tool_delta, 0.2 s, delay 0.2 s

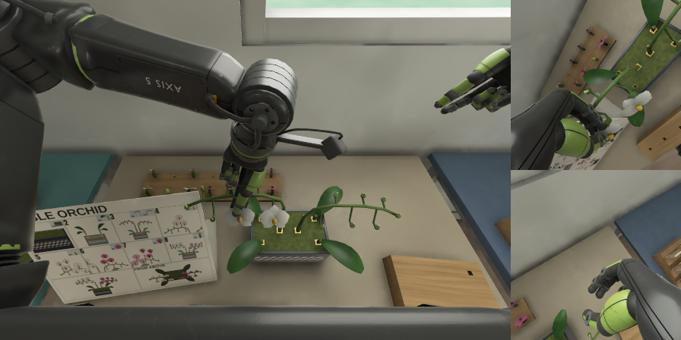R 365 249 336, -55 83 -1, 74 50 44, 25, tips 15 27 124, 23 67 125, 6 67 125, -10 40 66, -21 39 60. L -32 358 172, -32 76 -56, -4 -60 -80, 0, tips 14 -36 125, 23 -50 124, 6 -49 124, -10 -43 56, -22 -41 51. Base. Head 0 54. Camera 683, 0 81 58, 100 0 0

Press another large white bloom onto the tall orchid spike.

R501500500500500500501t500500499i500500500m500499500r500500500l500500499 L500505489499498499500t504474490i498509496m498509494r500500500l500500500 B500500500
